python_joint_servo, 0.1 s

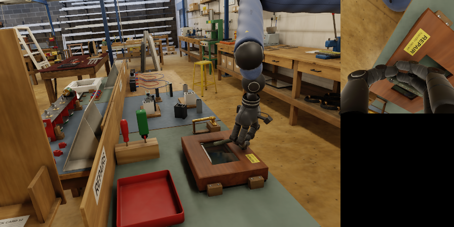R joints 103 41 -126 132 -75 -15 125, 547 -281 30, 7 -20 -98, 62 78 -11, 0, tips 0 -11 159, 15 7 159, -15 10 160. Torso joints 803. Base. Camera 615 600 494, 23 -91 -35, -97 -21 -9
arm.servo_j([1.798, 0.723, -2.196, 2.305, -1.306, -0.266, 2.190])
arm.gripper.move(0.000)
arm.move_thumb(0.000, -0.011, 0.159)
arm.move_index(0.015, 0.007, 0.159)
arm.move_middle(-0.015, 0.010, 0.160)
torso.move(0.803)
base.move(0.000, 0.000, 0.000)

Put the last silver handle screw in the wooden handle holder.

arm.servo_j([1.839, 0.727, -2.169, 2.332, -1.335, -0.214, 2.210])
arm.move_thumb(0.000, -0.009, 0.158)
arm.move_index(0.015, 0.008, 0.159)
arm.move_middle(-0.015, 0.006, 0.159)
